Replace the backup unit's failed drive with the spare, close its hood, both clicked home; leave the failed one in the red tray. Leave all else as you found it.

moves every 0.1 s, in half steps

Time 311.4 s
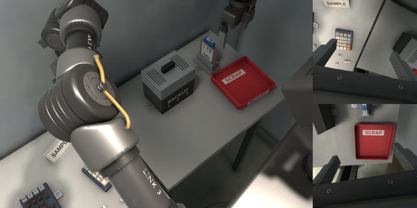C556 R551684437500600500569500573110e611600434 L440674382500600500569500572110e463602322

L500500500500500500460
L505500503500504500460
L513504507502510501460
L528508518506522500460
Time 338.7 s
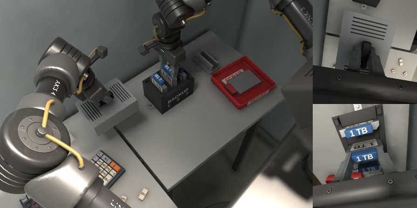C556 R499708422499600500439500579047e557616428 L454686381527594521561500421015e445603302

R500530500
R500526500
R502526501
R501532502
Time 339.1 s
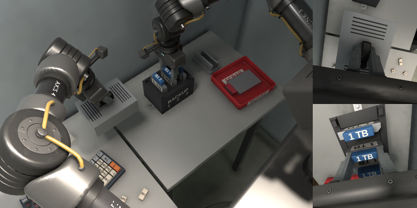C556 R499711422499600500439500579047e556618429 L454685380527594521561500421015e445603302

hold
hold
hold
R501524502
R503514503
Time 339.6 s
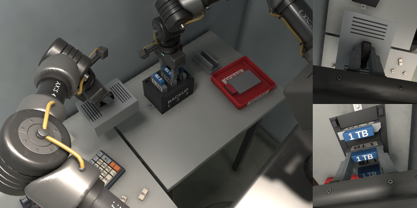C556 R498711422499600500439500579047e556619429 L454686380527594521561500421015e445603302

R503504503
R503496503
R504494501
hold
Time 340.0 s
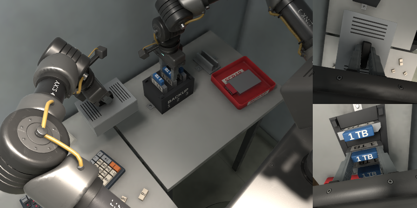C556 R498711422499600500439500579047e557618429 L454686381527594521561500421015e445603302

hold
R502498499
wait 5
R502498501
hold
R502498501500500500510
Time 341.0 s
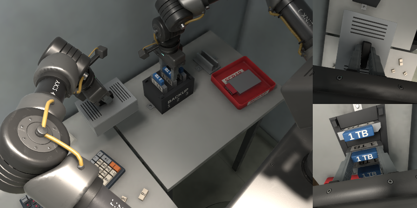C556 R498711422499600500439500579047e557618429 L454686381527594521561500421015e445603302

hold
hold
R501500498
R499500498500500500515
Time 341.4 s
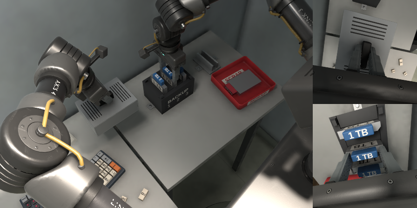C556 R499711422499600500439500579057e557618429 L454686381527594521561500421015e445603302

R500492500 L505500503
R503476503 L515500512
R514456510 L535498530
R530440518 L555498550
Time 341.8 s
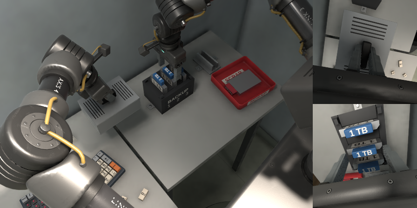C556 R499707422499600500439500579072e558616429 L457686384527594521561500421015e447604305

R555442533 L574500565
R580460548 L584500574
R596478559e593482531 L587500577
R600486560e596486528 L587498577
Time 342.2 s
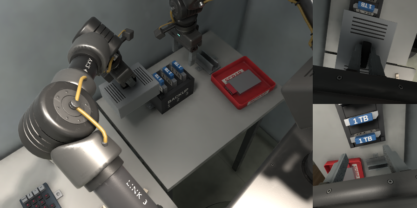C556 R513698431499600500439500579072e573610433 L472686398527594520561500421015e456606318

R600484560e595490523 L587500577
R598484559e594496519 L586500574
R594486558e587498515 L586500574
R588488552 L585500576
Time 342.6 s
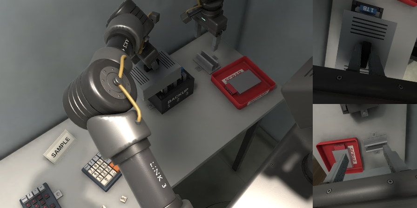C556 R533695443499600499439500579072e593609438 L489686413527594520561500421015e470610332

R570490541501500498500 L572514565
R548494529 L549536542
R525496515 L523552521
L505558505
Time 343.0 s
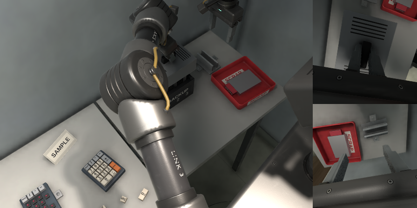C556 R544694450499600499439500579072e603610439 L500692423527594520561500421015e481617341

L498552499
L498538499
L500528500
L501524498
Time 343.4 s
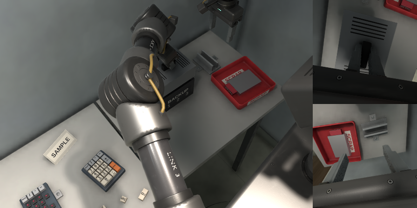C556 R544694450500600500439500579072e603609439 L500701423527594521561500421015e480623343

R500500500 L501524498
L504524501
L503524503
L505530503
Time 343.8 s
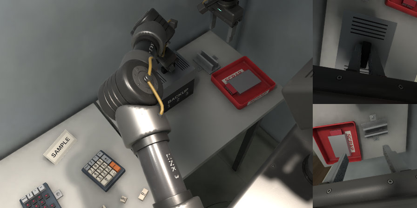C556 R543693450500600500439500579072e602609439 L500703423527594521561500421015e480624343

L505532503
hold
hold
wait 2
R498504508
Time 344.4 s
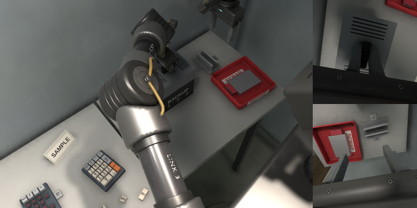C556 R544693449500600500439500579072e603610439 L500703423527594521561500421015e479625343

R497504512
hold
hold
hold
L505524503
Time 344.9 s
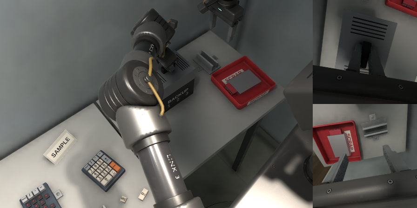C556 R544694450500600500439500579072e602610439 L500703423527594521561500421015e479625343

L505514503e504500501
L503504503e504492499
R499502504 L504496501
hold
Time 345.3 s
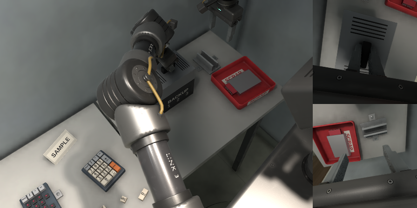C556 R543694451500600500439500579072e602610439 L500703423527594521561500421015e479623343

hold
hold
L502498501500500500500
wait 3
L502500501500500500510
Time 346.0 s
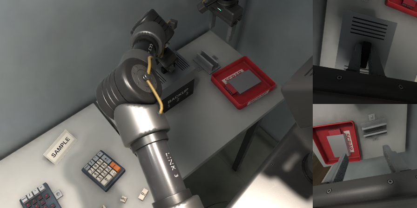C556 R543694451500600500439500579072e602610439 L500703423527594521561500421015e479623343

hold
hold
hold
L499498498500500500535
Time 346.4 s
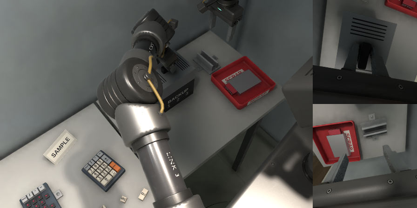C556 R544694451500600500439500579072e602610439 L500703423527594521561500421032e479623343

L500490500
L500478500
L499458498
L490440491
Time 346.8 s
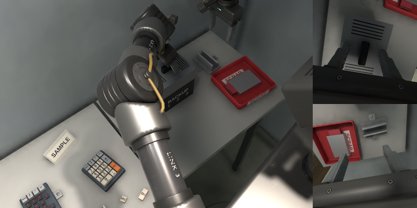C556 R544694451500600500439500579072e602610439 L500697423527594521561500421060e479621342

L469434477
L448440461
L436454452
L438466453
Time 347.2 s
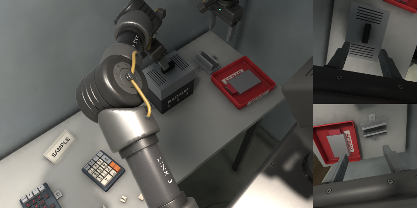C556 R543694451500600500439500579072e602610439 L490686415527594521561500421060e473612335

L454478463
L471484478
L487494488
hold
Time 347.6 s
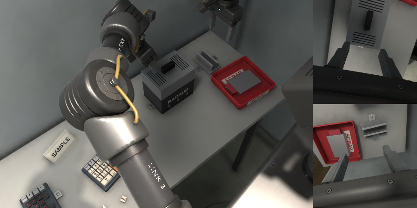C556 R543694451500600500439500579072e602610439 L484684411527594521561500421060e467609329

hold
hold
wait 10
L500498500
hold
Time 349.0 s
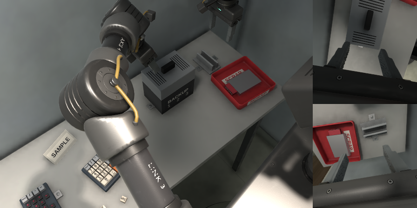C556 R543694451500600500439500579072e602610439 L484684411527594521561500421060e467609329

done
